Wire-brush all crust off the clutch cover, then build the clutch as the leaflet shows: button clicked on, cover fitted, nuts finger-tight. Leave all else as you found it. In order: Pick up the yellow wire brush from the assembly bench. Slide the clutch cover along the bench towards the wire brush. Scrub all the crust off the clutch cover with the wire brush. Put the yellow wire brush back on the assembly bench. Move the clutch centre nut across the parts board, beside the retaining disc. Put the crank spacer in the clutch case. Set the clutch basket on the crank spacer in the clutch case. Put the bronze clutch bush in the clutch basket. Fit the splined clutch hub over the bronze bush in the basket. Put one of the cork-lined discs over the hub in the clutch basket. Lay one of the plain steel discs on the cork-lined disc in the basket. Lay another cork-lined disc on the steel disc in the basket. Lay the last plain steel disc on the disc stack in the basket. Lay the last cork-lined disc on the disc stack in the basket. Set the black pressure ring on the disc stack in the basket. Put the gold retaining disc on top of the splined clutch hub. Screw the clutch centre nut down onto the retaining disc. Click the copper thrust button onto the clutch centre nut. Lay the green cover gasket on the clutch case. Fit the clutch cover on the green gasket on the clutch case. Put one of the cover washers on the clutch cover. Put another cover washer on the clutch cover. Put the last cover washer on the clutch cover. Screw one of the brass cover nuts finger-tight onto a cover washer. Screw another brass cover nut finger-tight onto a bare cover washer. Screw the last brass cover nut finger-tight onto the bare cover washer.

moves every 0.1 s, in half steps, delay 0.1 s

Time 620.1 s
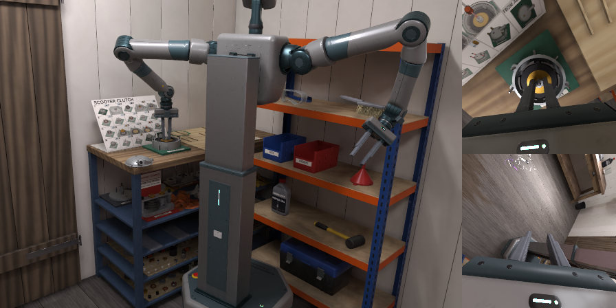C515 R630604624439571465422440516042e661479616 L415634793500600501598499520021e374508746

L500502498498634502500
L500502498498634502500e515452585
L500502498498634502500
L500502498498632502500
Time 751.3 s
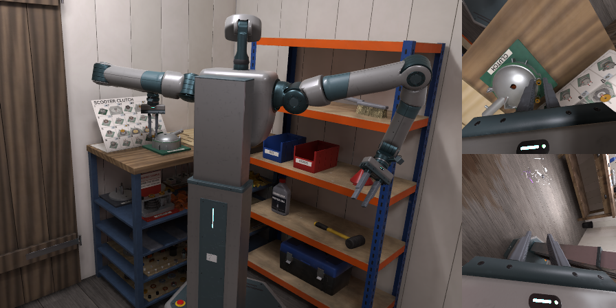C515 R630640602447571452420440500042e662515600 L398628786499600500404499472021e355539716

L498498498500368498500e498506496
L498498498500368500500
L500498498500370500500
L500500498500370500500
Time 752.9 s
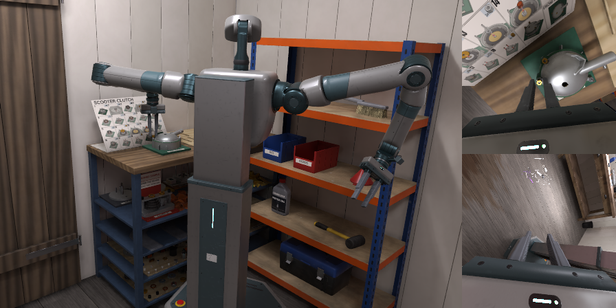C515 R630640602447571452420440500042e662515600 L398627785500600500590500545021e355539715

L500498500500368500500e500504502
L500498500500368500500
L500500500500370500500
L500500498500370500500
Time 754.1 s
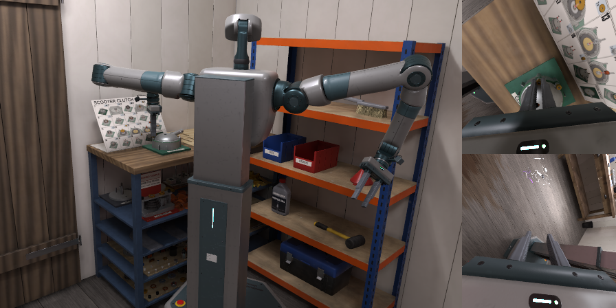C515 R630640602447571452420440500042e662515600 L398627786500600500462500592012e355540715

L500500498500594500500
L498500498500622500500
L498500498500630500500
L498500498500630500500e498502496
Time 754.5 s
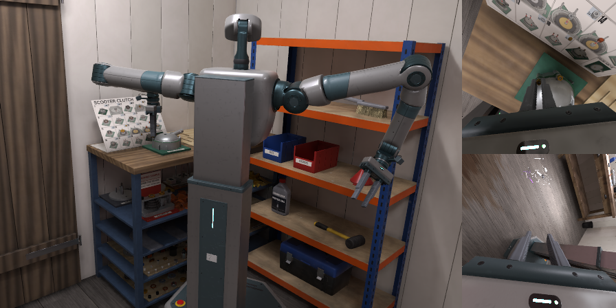C515 R630640602447571452420440500042e662515600 L398628786500600500518500598012e355539715

L498502498500630500500
L498502498500632500500
L498502498500632500500
L498502498500632500500e500500500
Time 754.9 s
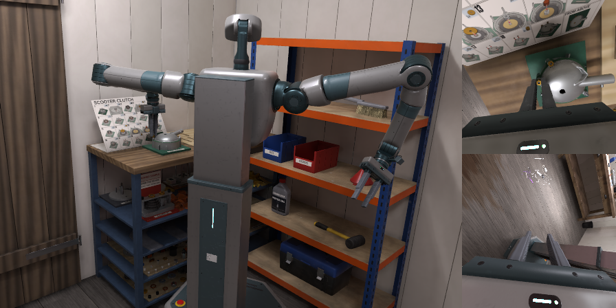C515 R630640602447571452420440500042e662515600 L398628786500600500585500553012e355539715

L498502498500630500500
L498502498500630500500
L498502498500632500500e500500500
L498502498500632500500
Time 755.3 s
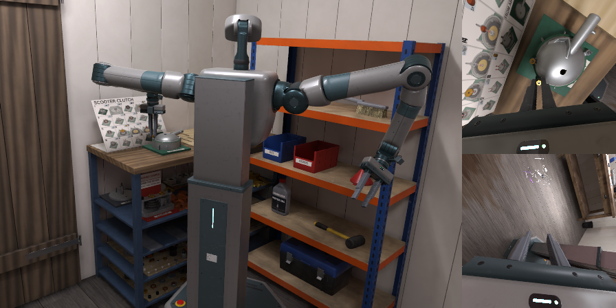C515 R630640602447571452420440500042e662515600 L398628786500600500596500473012e355539715

L498502498500632500500
L498502498500632500500e498502498
L498502498500632500500
L498502498500632500500
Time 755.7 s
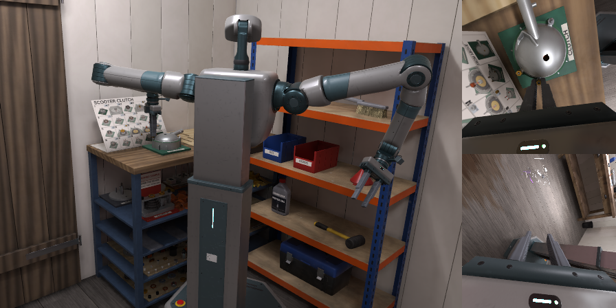C515 R630640602447571452420440500042e662515600 L398628786500600500545500411012e355539715

L498502498500630500500
L498502500500630500500e500504502
L498502500500632500500
L498502500500632500500
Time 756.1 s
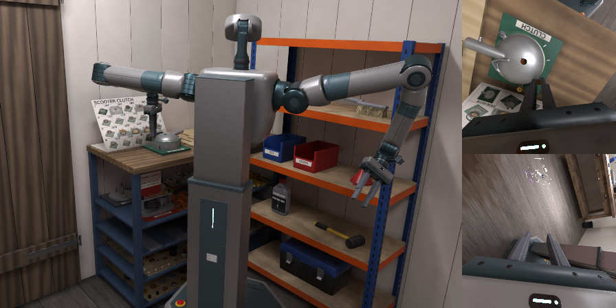C515 R630640602447571452420440500042e662515600 L398628786500600500465500406012e355539715

L498502500500632500500
L498502500500632500500
L498502500500632502500e500504502
L498502498500626500500
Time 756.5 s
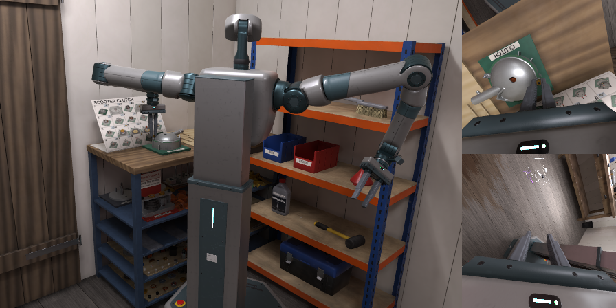C515 R630640602447571452420440500042e662515600 L398628786500600499407500464012e355538716

L498502498500590500500
hold
hold
hold
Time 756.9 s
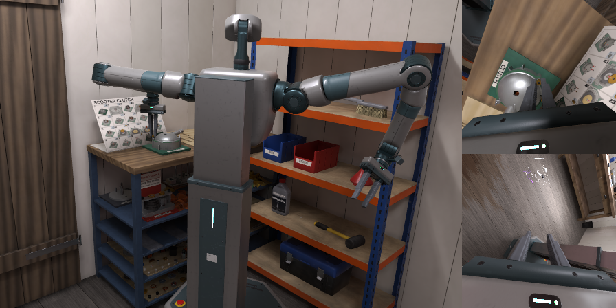C515 R630640602447571452420440500042e662515600 L398628786500600499401500513012e355539716

hold
L498502500500500500515
L498502500500500500509
hold
hold
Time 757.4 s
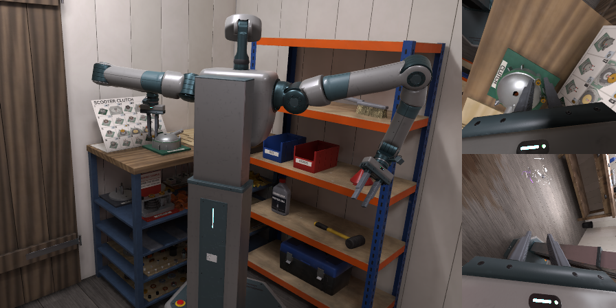C515 R630640602447571452420440500042e662515600 L398628786500600499401500513021e355539716

L500498498502478500500
L500496498502436502500
L500496500500396500500
L500496500500374500500e498506498
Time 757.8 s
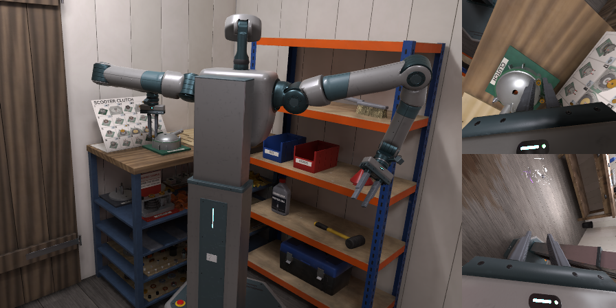C515 R630640602447571452420440500042e662515600 L398628786500600500400500498021e355539716

L498498498500368500500
L498498498500368500500
L498500496500370500500
L500500496500370500500
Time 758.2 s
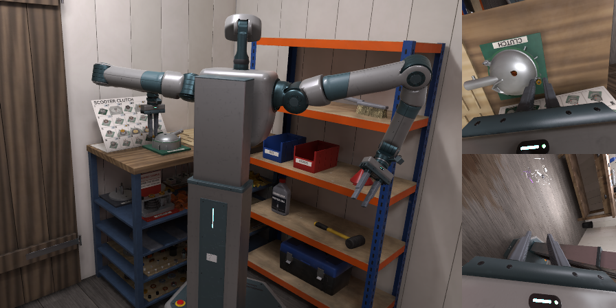C515 R630640602447571452420440500042e662515600 L398628786500600500432500427021e355539716

L500498496500368500500e498504496
L500498498500368500500
L498498498502368500500
L500500498502370500500
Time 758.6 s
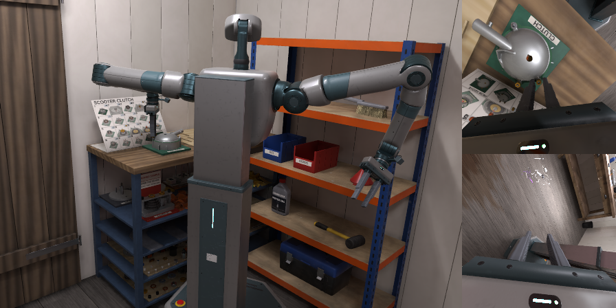C515 R630640602447571452420440500042e662515600 L398628786500600499508499400021e355539716

L500498498502370500500
L500498498500368500500
L500498498500368500500e500504500
L500498498500368500500
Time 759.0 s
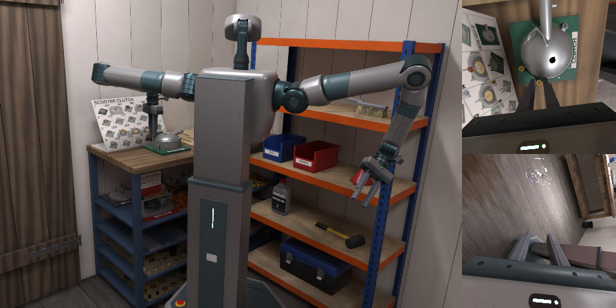C515 R630640602447571452420440500042e662515600 L398628785500600500579500439021e355538715

L500498498500370500500
L500498498500368500500
L500500498502368500500e498504496
L500500498502368500500
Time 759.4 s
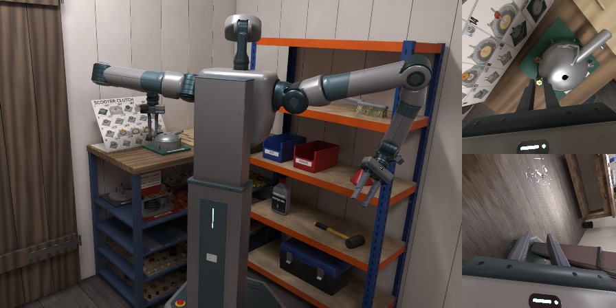C515 R630640602447571452420440500042e662515600 L398628785500600500599500517021e355539715

L500498498500370500500
L500498500500370500500
L500498500500368500500
L500500500500368500500e500506502
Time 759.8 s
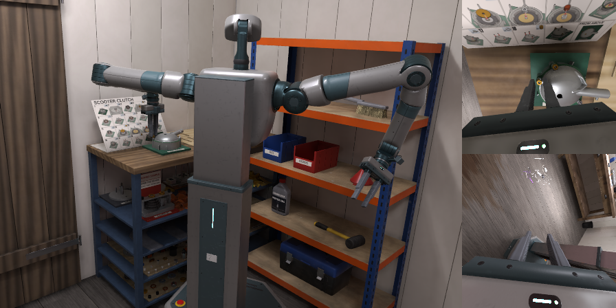C515 R630640602447571452420440500042e662515600 L398628785500600500554500584021e355539715

L500500498500368500500
L500498498500382500500
L500500498500424500500
L500500500500466500479
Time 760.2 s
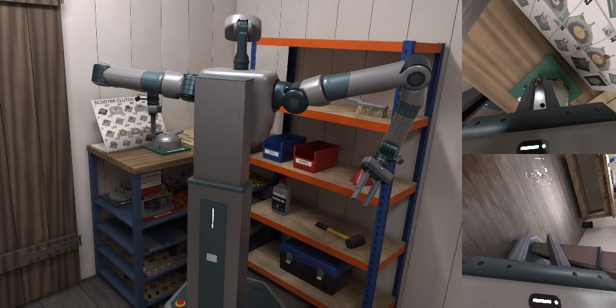C515 R630640602447571452420440500042e662515600 L398628786500600500476500597021e355539715

hold
hold
hold
L498500498500514500500
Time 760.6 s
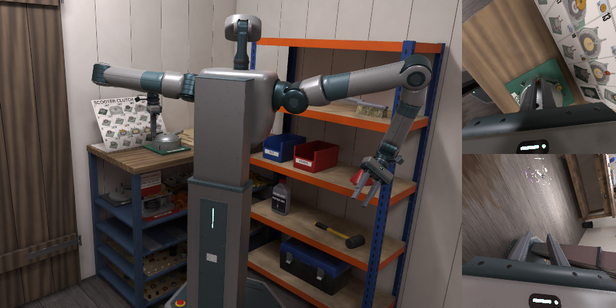C515 R630640602447571452420440500042e662515600 L398628786500600500461500592012e355539716

L498500498500556500500
L498500498500598500500
L498500498500622500500e498502496
L498500498500630500500
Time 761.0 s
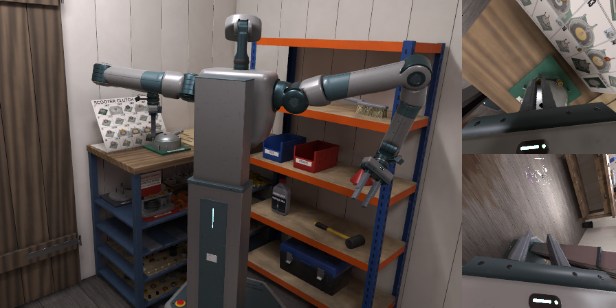C515 R630640602447571452420440500042e662515600 L398628786500600500490500600012e355539716

L498500498500632500500
L498500498500632500500
L498500498500630500500
L498500498500630500500e498502496
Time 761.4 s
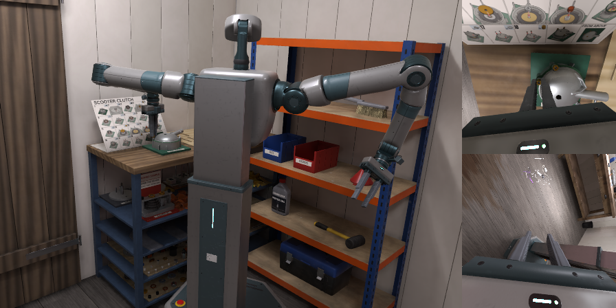C515 R630640602447571452420440500042e662515600 L398628786500600500566500575012e355539716

L498500498500632500500
L498500498500632500500
L498500498500632500500
L498500498500630500500e500502500
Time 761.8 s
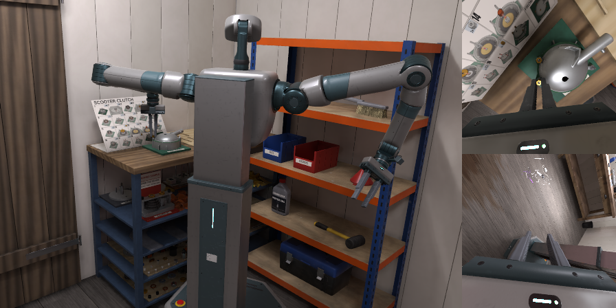C515 R630640602447571452420440500042e662515600 L398628785500600500600500502012e355539715

L498500498500632500500
L498500498500632500500
L498500498500632500500
L498500498500630500500e498502498
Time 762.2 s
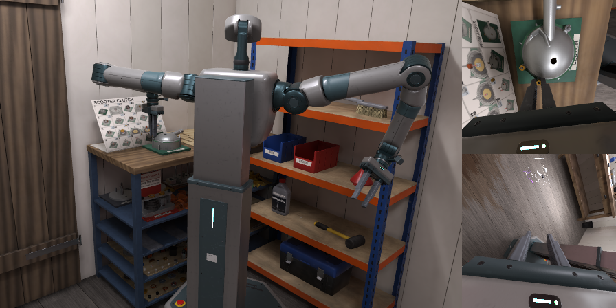C515 R630640602447571452420440500042e662515600 L398628786500600500568500427012e355539715

L498500498500630500500
L498500498500632500500
L498500500500632500500
L498500500500632500500e500504502
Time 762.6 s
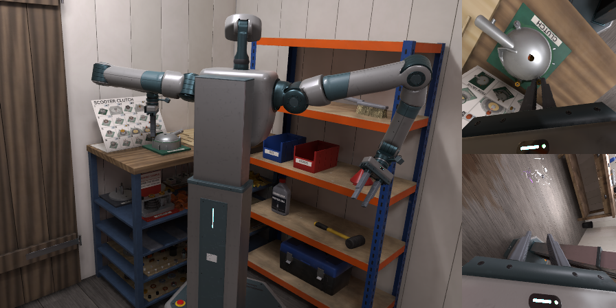C515 R630640602447571452420440500042e662515600 L398628786500600500493500400012e355539715

L498500500500632500500
L498500500500632500500
L498500498500630500500
L498500498500630502500
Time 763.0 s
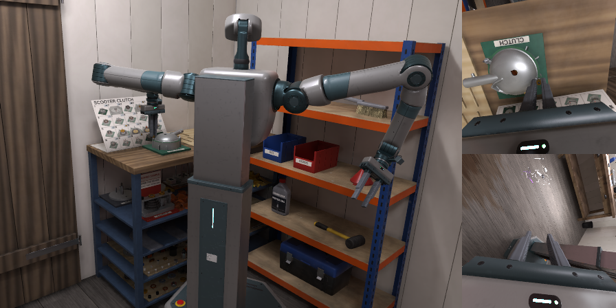C515 R630640602447571452420440500042e662515600 L398628786500600500421500439012e355539716

L498500498500624502500e500502500
L498500498500586500500
L498500498500542500500
hold
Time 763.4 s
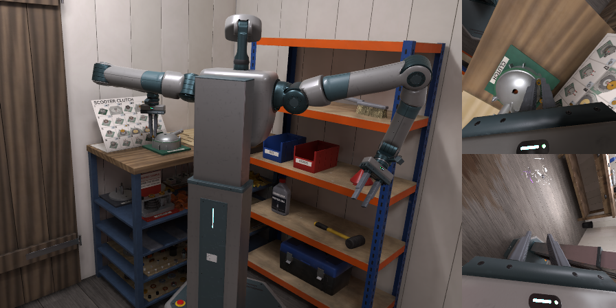C515 R630640602447571452420440500042e662515600 L398628786500600500400500508012e355539716

hold
hold
L498500498500500500515
L498500498500500500509
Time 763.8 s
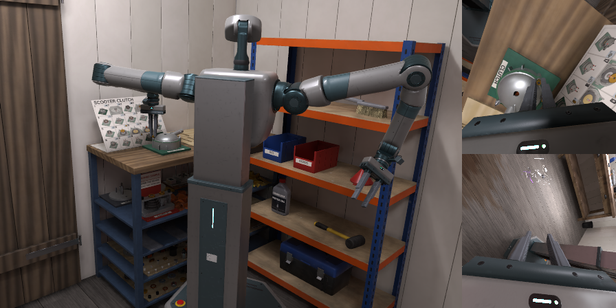C515 R630640602447571452420440500042e662515600 L398628786500600500401500513012e355539716

hold
hold
L502498498500474500500
L502498498500430500500
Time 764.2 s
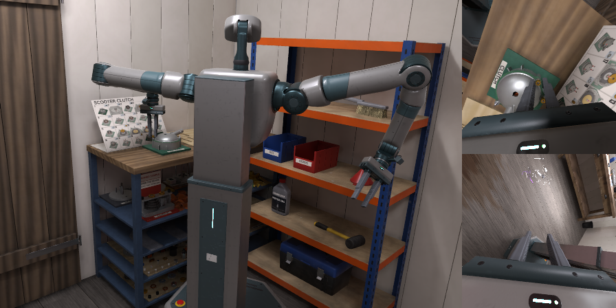C515 R630640602447571452420440500042e662515600 L397628786500600499401500512021e355539716

L500496500500392500500
L498498500500374500500e498506498
L498498500502370500500
L500498498502370500500
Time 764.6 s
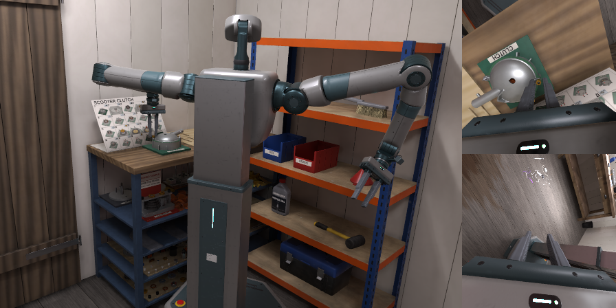C515 R630640602447571452420440500042e662515600 L397628786500600499414499449021e355539716

L500498496500370500500
L500498498500368500500
L498498498500368500500
L500500498500368500500e498504496
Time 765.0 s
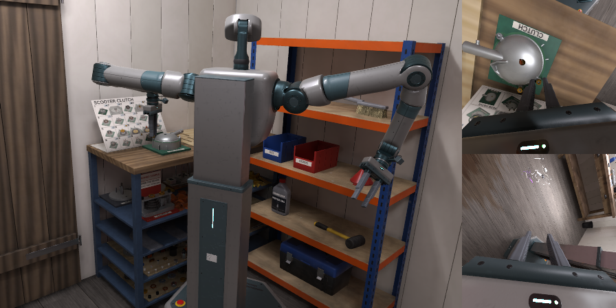C515 R630640602447571452420440500042e662515600 L398628786500600499479499402021e355539716

L500498498500368500500
L500498496500368500500
L500498496502370500500
L500498498502370500500
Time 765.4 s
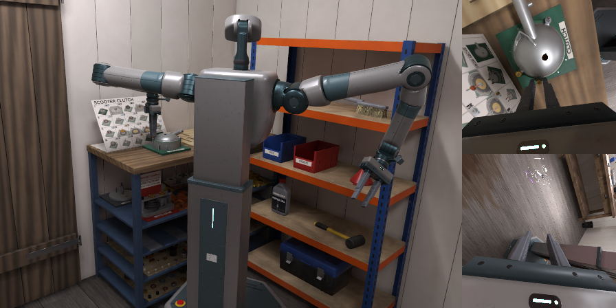C515 R630640602447571452420440500042e662515600 L398628785500600499559499419021e355539716

L500498498502370500500e500502498
L500498498500368500500
L500500498500368500500
L500498500500368500500
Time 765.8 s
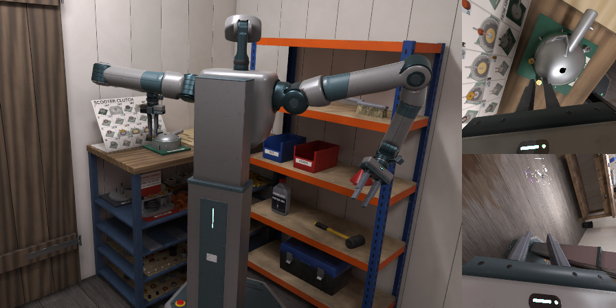C515 R630640602447571452420440500042e662515600 L398628785500600500599500488021e355539715

L500500498500368500500e498504498
L500498498500370500500
L500498498500370500500
L500500498500368500500
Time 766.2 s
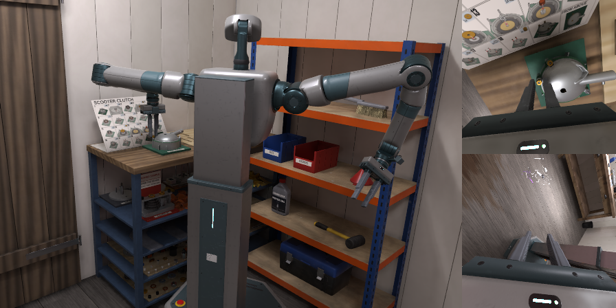C515 R630640602447571452420440500042e662515600 L398628785500600500576500565021e355539715

L500500500500368500500e498504498
L500498500500368500500
L500498500500370500500
L500498498500386500500
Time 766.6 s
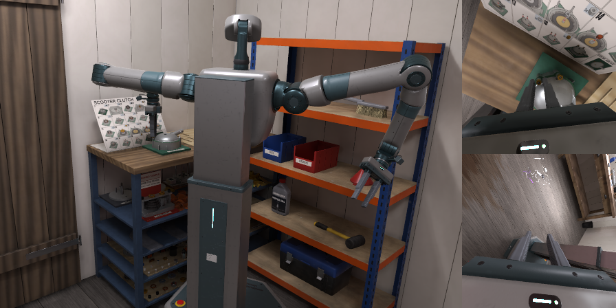C515 R630640602447571452420440500042e662515600 L398628786500600500502500600021e355539715

L500500498500428500500
L498500498500470500479
hold
L498500498500500500500
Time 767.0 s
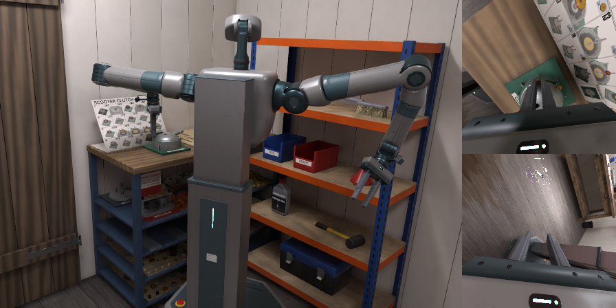C515 R630640602447571452420440500042e662515600 L398628786500600500462500592012e355539716

hold
L498500498500516500500
L498500498500560500500
L500500498500600500500e500502500
L498500498500624500500
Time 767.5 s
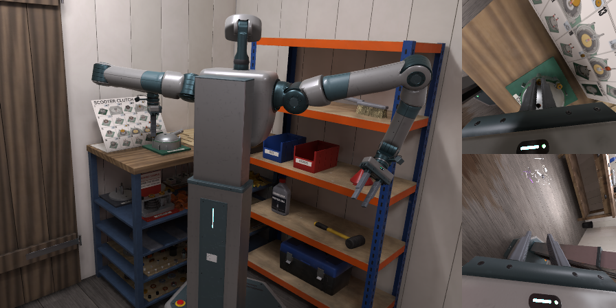C515 R630640602447571452420440500042e662515600 L398628786500600500474500597012e355539716

L498500498500630500500
L498500498500632500500e498504498
L498500498500632500500
L498500498500630500500
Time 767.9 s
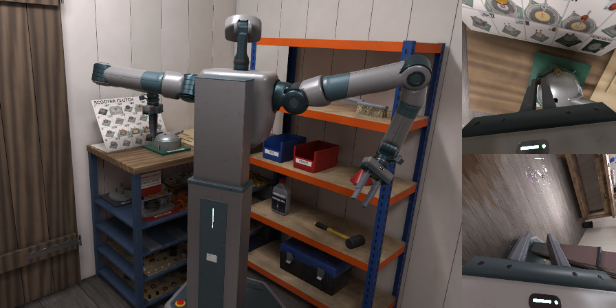C515 R630640602447571452420440500042e662515600 L398628786500600500551500586012e355539716

L498500498500630500500
L498500498500632500500
L498500498500632500500e498504496
L498500498500632500500
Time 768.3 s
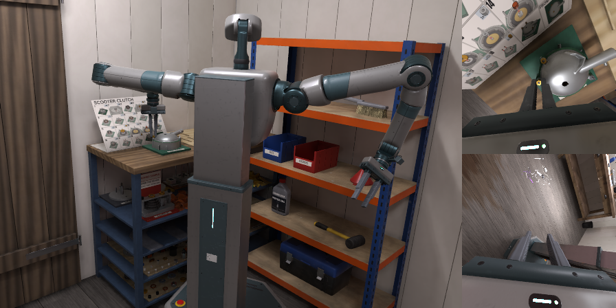C515 R630640602447571452420440500042e662515600 L398628786500600500598500520012e355539716

L498500498500630500500
L498500498500632500500
L498500498500632498500
L498500498500632500500
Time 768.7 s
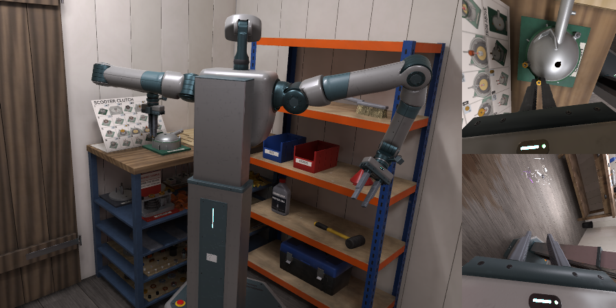C515 R630640602447571452420440500042e662515600 L398628786500600500581500441012e355539716

L498500498500630500500e500504500
L498500498500630500500
L498500498500632500500
L498500500500632500500
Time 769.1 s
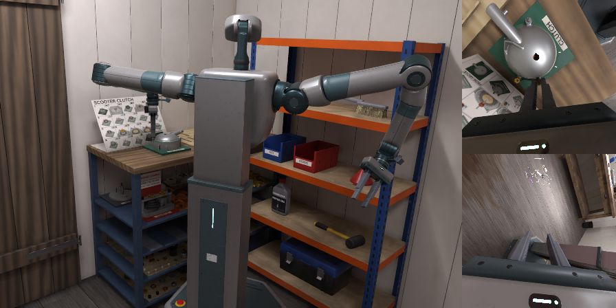C515 R630640602447571452420440500042e662515600 L398628786500600500512500401012e355539715

L498500500500632500500
L498500500500632500500e500504502
L498500500500632500500
L498500500500630500500
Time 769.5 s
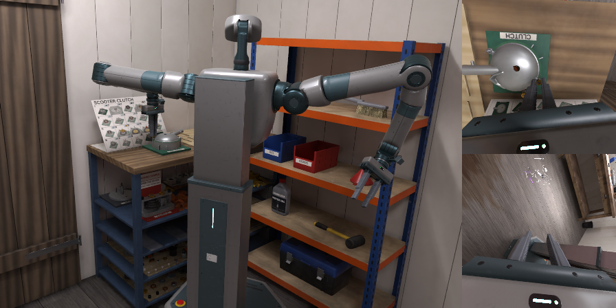C515 R630640602447571452420440500042e662515600 L398628786500600500434500425012e355538716

L498500498500630500500
L498500498500620500500
L498500498500582500500e498504498
hold
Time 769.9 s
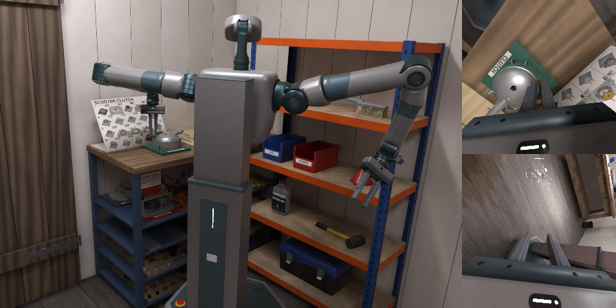C515 R630640602447571452420440500042e662515600 L398628786500600499400500496012e355538716

hold
hold
hold
L498500498500500502515
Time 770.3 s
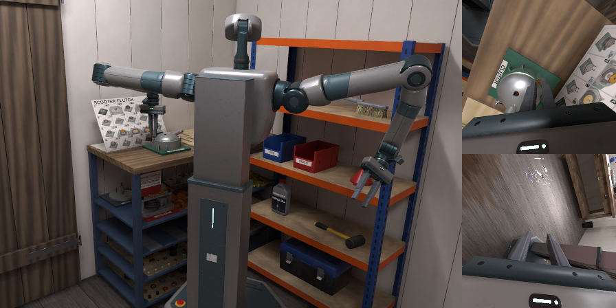C515 R630640602447571452420440500042e662515600 L398628786500600499401500513012e355539716

L498500498500500502509
hold
hold
L502500500500490500500
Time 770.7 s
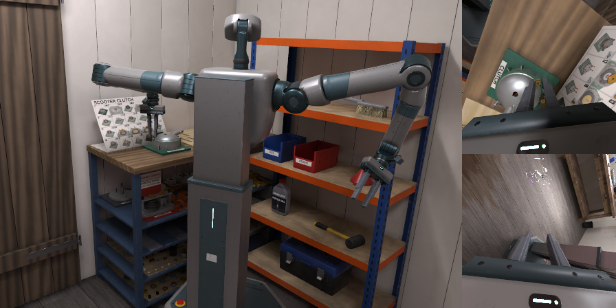C515 R630640602448571452420440500042e662515600 L397628786499600499401499513021e355539716

L502500500500450500500
L502498500502406498500
L500498500502378500500
L498498498500370500500
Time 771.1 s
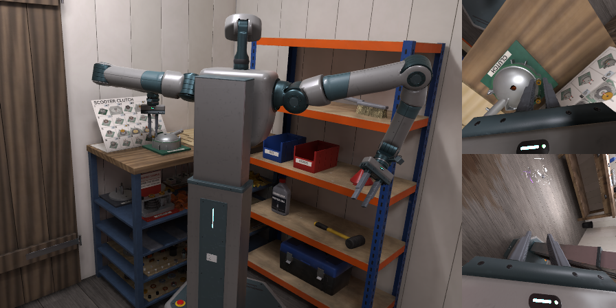C515 R630640602447571452420440500042e662515600 L398628786500600500403500476021e355539716

L498498498500370500500e498504496
L500498498500368500500
L498500498502368500500
L500498498500368500500
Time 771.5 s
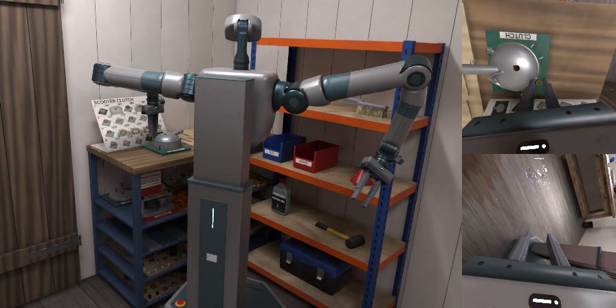C515 R630640602447571452420440500042e662515600 L398628786500600499452499412021e355539716

L498498498500368500500
L500498498500368500500e498502496
L500500498502370500500
L500500498502370500500
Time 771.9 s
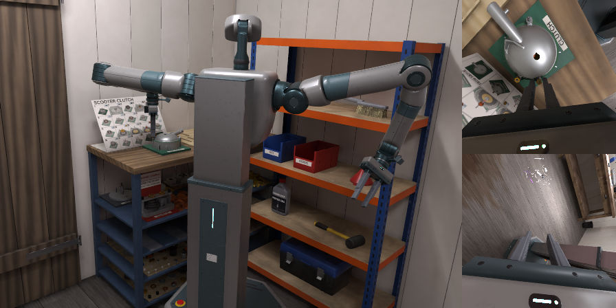C515 R630640602447571452420440500042e662515600 L398628786500600499533499406021e355539716

L500498498500368500500
L500498496500368500500e500504500
L500498498500368500500
L500498498502370500500
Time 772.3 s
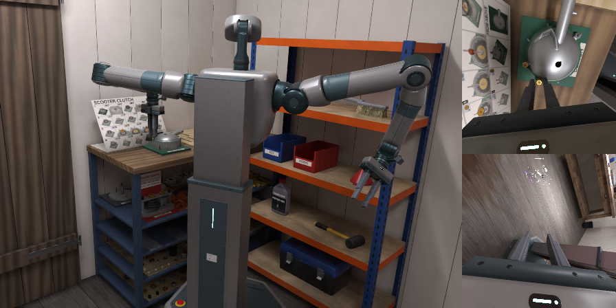C515 R630640602447571452420440500042e662515600 L398628785500600500592500460021e355539715

L500498498500370500500
L500500498500368500500e500504500
L500500500500368500500
L500500500500368500500
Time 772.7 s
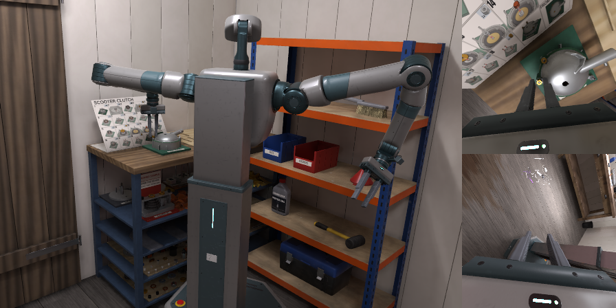C515 R630640602447571452420440500042e662515600 L398628785500600500591500541021e355539715

L500498500500370500500
L500500502500368500500
L500500500500368502500e498506500
L500500498500368502500
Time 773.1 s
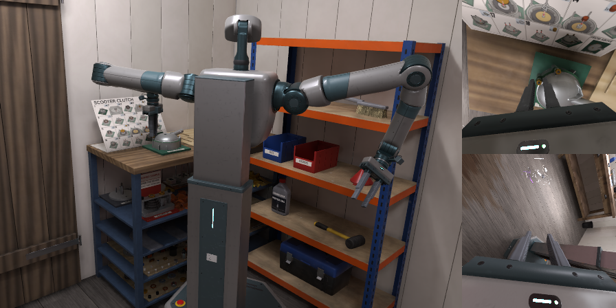C515 R630640602447571452420440500042e662515600 L398628786500600500531500595021e355539715

L500498498500374500500
L498500498500410500500
L498500500500454500479
hold
